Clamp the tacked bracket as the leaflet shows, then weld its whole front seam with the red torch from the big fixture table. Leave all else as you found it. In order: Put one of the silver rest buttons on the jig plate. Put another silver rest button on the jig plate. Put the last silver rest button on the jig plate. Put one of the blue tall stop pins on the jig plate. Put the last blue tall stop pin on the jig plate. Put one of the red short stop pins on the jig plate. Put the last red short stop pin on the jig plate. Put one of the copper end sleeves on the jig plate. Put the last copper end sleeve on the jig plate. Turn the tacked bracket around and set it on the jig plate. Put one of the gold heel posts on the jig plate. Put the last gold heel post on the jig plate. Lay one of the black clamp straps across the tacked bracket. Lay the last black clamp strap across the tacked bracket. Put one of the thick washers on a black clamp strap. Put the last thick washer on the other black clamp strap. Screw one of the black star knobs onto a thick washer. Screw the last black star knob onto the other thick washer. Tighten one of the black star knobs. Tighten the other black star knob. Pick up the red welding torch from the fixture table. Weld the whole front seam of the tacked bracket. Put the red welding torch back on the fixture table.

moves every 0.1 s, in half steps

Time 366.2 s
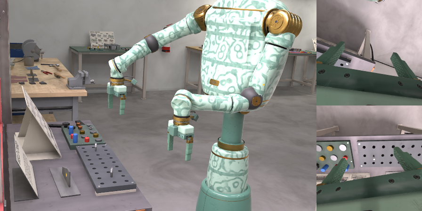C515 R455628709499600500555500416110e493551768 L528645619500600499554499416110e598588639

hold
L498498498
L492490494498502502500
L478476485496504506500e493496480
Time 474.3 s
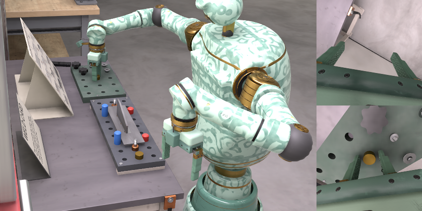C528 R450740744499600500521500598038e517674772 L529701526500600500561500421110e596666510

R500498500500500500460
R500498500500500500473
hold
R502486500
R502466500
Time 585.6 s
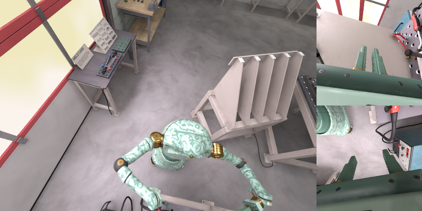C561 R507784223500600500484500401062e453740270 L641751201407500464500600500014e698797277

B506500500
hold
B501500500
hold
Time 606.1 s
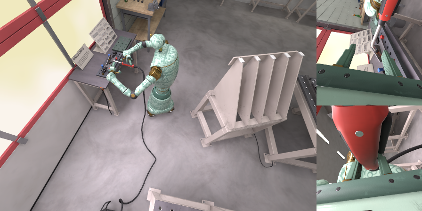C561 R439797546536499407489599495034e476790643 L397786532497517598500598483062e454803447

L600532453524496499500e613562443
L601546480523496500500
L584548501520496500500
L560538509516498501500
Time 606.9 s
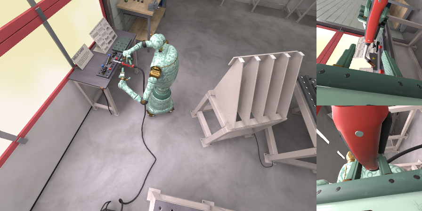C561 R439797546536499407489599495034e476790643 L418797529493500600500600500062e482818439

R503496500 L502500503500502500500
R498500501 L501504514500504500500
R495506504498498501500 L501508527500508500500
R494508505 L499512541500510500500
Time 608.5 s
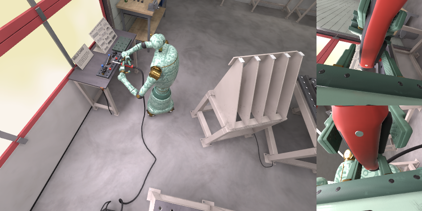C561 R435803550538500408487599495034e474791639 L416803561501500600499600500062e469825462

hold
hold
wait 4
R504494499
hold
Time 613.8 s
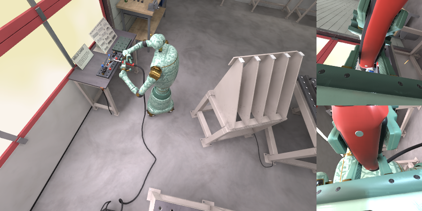C561 R438804558538500408487599495034e478790646 L418804570501500600499600500042e468826468

hold
hold
R504494505 L502498503
R503494510 L505498509
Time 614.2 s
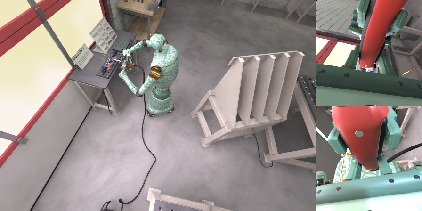C561 R438803559538500408487599495034e478790646 L418804571501500600499600500042e468827469

R503494510 L505498509
R503494508 L505498506
R504494505 L504498505
R504496505 L504498505
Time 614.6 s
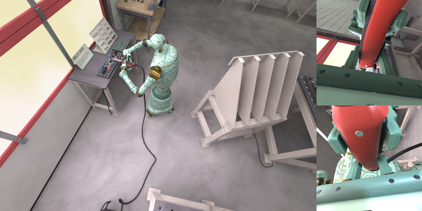C561 R438803561538500408487599495034e479789647 L418804573501500600499600500042e468827470

R504496505 L504498505
R504494505 L504498505
R504494505
R504494505 L504498505
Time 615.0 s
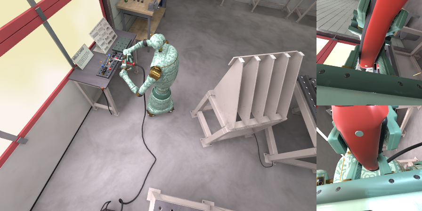C561 R438803562538500408487599494034e479789648 L419804574501500600499600500042e468827470

R504496505
R504496505 L504498505
R504494505 L504498505
R504494505 L504498505
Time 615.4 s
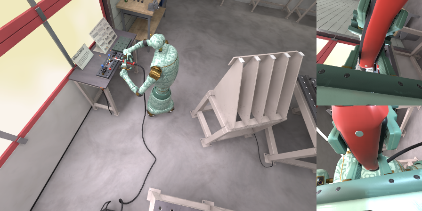C561 R439803563538500408487599495034e480789649 L419804575501500600499600500042e468827471

R504494505 L504498505
R504496505 L504498505
R504496505 L504498505
R504496505 L504498505
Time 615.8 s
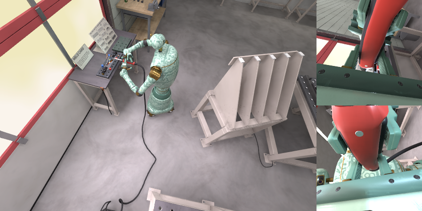C561 R439804564538500408487599494034e480789649 L419804576501500600499600500042e468827472

R504494505 L504498505
R504494505 L504498505
R504494505
R504494505 L502498503
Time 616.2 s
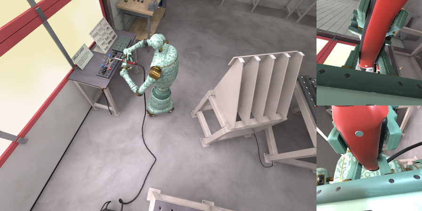C561 R439803565538500408487599495034e481789650 L420804577501500600499600500042e467827473

R502496506 L504498505
R502496506 L504498505
R504496505 L504498505
R504494505 L504498505
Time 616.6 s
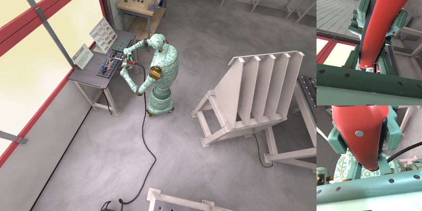C561 R440803566538500408487599495034e481789651 L420804578501500600499600500042e467827473

R504494505 L504498505
R504494505 L504498505
R504496505
R504496505 L504498505
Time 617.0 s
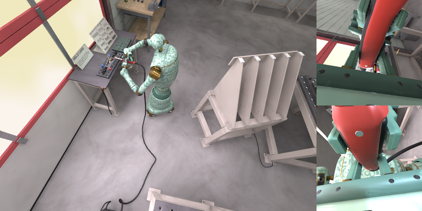C561 R440803567538500408487599494034e482789651 L420804579501500600499600500042e467827474

R502496506 L504498505
R502494506 L504498505
R504494505 L504498505
R504494505 L504498505
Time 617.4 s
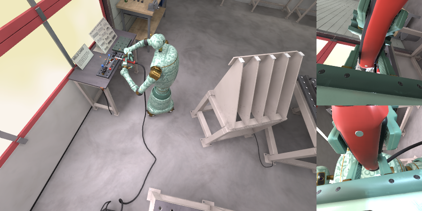C561 R440803568538500408487599495034e482789652 L420804580501500600499600500042e467827475

R503496508 L505498506
R505494509 L505498509
hold
hold
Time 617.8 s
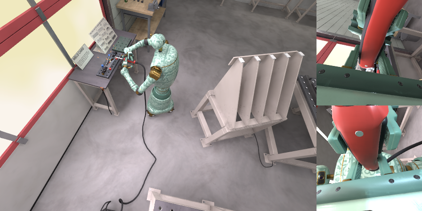C561 R441803570538500408487599495034e483789653 L421804582501500600499600500042e467827476

hold
hold
hold
hold
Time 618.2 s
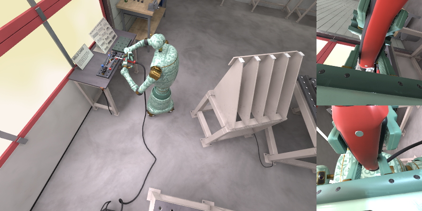C561 R441803570538500408487599495034e483789653 L421804582501500600499600500042e467827476

R501496502 L503498500
R504496505 L504498505
R505496509 L506498508
R505494509 L506498508
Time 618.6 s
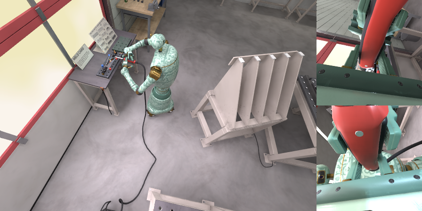C561 R441803571538500408487599495034e484789654 L421804583501500600499600500042e467827477

R502494506 L504498505
R502494503 L502498503
R502496503 L502498503
R504496505 L504498505
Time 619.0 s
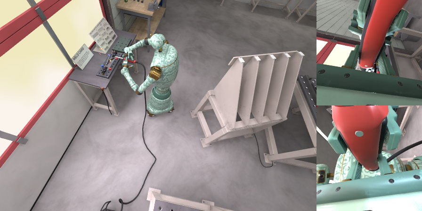C561 R441803572538500408487599494034e484788654 L421804584501500600499600500042e467827477

R504496505 L504498505
R504494505 L505498504
R504494505 L505498504
R504494505 L504498505
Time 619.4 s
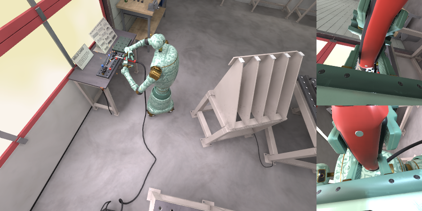C561 R442803573538500408487599495034e485788655 L422804585501500600499600500042e467828478

R502496506
L502498503
R502494503 L502498503
R504494505 L505498504
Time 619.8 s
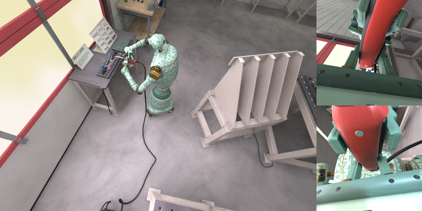C561 R442803574538500408487599495034e485788655 L422804586501500600499600500042e467828479

R504494505 L504498505
R504496505 L502498503
R502494503 L502498503
R502494503 L502498503
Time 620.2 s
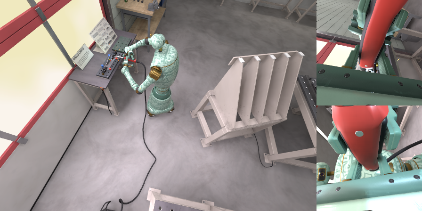C561 R442803575538500408487599495034e485788656 L422804587501500600499600500042e467828480

R504494505 L504498505
R504496505
R504496505 L505498504
R504494505 L504498505
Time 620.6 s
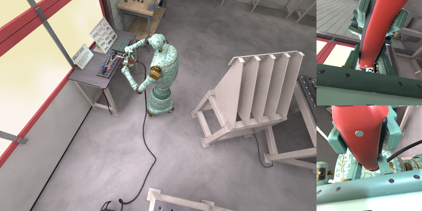C561 R442803576538500408487599494034e486788656 L422804588501500600499600500042e466828480

R504494505
R502494503 L502498503
R502496503 L502498503
R504496505 L504498505
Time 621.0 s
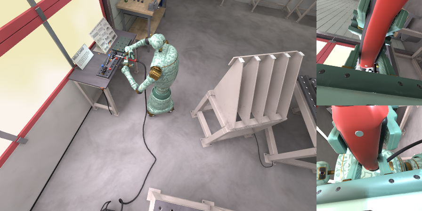C561 R442803577538500408487599495034e486788657 L423804589501500600499600500042e466828481

R504496505 L504498505
R504494505 L504498505
R502494503
R502494503 L502498503
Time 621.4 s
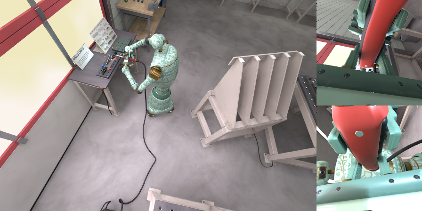C561 R443803578538500408487599495034e487788657 L423804590501500600499600500042e466828482

R504496505 L504498505
R504496505
R504494505 L505498504
R502494503 L502498503
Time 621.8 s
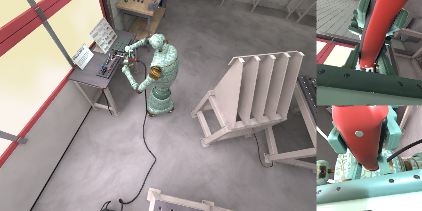C561 R443803579538500408487599495034e487788658 L423804591501500600499600500042e466828482

R501494504 L502498503
R502496506 L504498505
L505498504500500500521
R502494503 L504498502
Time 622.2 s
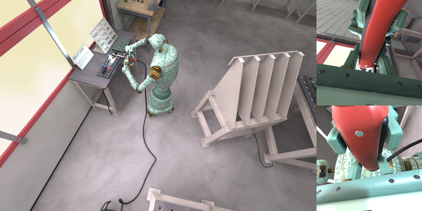C561 R443804580538500408487599495034e488788658 L424804592501500600499600500059e466828483

hold
hold
hold
hold
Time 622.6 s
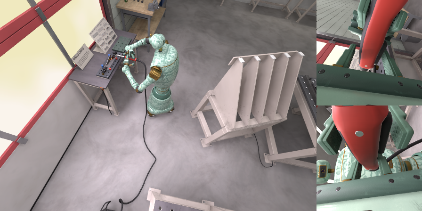C561 R443803580538500408487599495034e488787658 L424804592501500600500600500063e466828483

hold
hold
hold
hold
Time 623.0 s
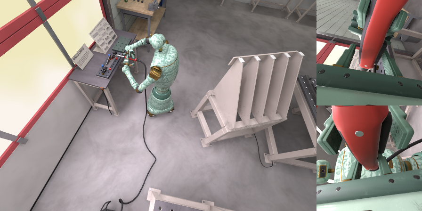C561 R443803580538500408487599495034e488787658 L424804592501500600500600500063e466828483

L502498486
R504494499 L504498472
R508490497 L508494451
R512484496497498500500 L514488433e517502447
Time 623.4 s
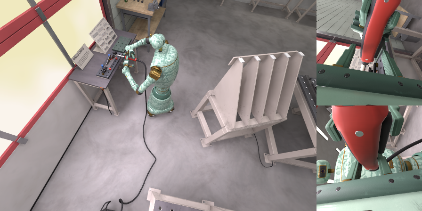C561 R444803580538500408487599495034e488787659 L424803584500500600500600500063e467828478

R519476495 L519482417e522500430
R522470496 L522478407e524494420
R516452495 L515484415
R508434501e505468516 L507490427
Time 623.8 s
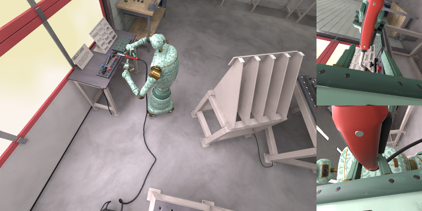C561 R447796579539500408488599495034e490785661 L427800566500500600499600500063e472827463

R511414517498500501500 L499486417501500502500
R520406535498502501500 L494474398500496500500
R534422557500506500500 L490456392500494500500
R543450573502508499500 L486442400500492500500
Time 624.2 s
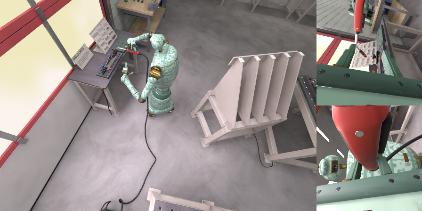C561 R452780587535501406488599497034e497777669 L425794545497501600500600499063e476821447

R546466586502510499500 L481434403501490502500e517458437
R546472586502508499500 L482432405503490500500e519458443
R546472583502508499500 L483432402502488499500e520456444
R548472582502506499500 L481430401500488500500
